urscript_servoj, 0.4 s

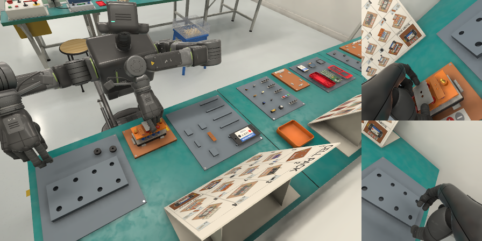R joints 143 74 -83 105 89 -91 31, 524 -381 146, 0 0 -100, 100 0 0, 38, tips 15 20 125, 24 74 125, 6 73 125, -10 40 66, -21 39 59. L joints 135 10 -86 105 77 -95 95, 504 -59 63, 0 0 -100, -100 -1 0, 26, tips 16 -19 107, 16 -75 107, 6 -45 65, -10 -42 58, -22 -41 53. Torso joints 72. Base. Camera 960 -217 639, -55 37 -75, 50 86 5
servoj([2.4926, 1.2880, -1.4562, 1.8263, 1.5498, -1.5946, 0.5328]) # right
rq_move(154) # right
set_thumb([0.015, 0.020, 0.125]) # right
set_index([0.024, 0.074, 0.125]) # right
set_middle([0.006, 0.073, 0.125]) # right
set_ring([-0.010, 0.040, 0.066]) # right
set_little([-0.021, 0.039, 0.059]) # right
servoj([2.3540, 0.1680, -1.5083, 1.8325, 1.3488, -1.6600, 1.6545]) # left
rq_move(187) # left
set_thumb([0.016, -0.019, 0.107]) # left
set_index([0.016, -0.075, 0.107]) # left
set_middle([0.006, -0.045, 0.065]) # left
set_ring([-0.010, -0.042, 0.058]) # left
set_little([-0.022, -0.041, 0.053]) # left
set_torso([0.072])
set_base([0.000, 0.000, 0.0000])

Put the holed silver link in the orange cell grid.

set_thumb([0.015, 0.020, 0.124]) # right
set_middle([0.006, 0.074, 0.125]) # right
set_ring([-0.010, 0.040, 0.067]) # right
servoj([2.3491, 0.1601, -1.5159, 1.8249, 1.3498, -1.6625, 1.6379]) # left
rq_move(227) # left
set_thumb([0.016, -0.023, 0.105]) # left
set_index([0.016, -0.072, 0.107]) # left
set_ring([-0.010, -0.041, 0.059]) # left
set_little([-0.021, -0.041, 0.053]) # left
set_base([0.000, 0.000, -0.0003])
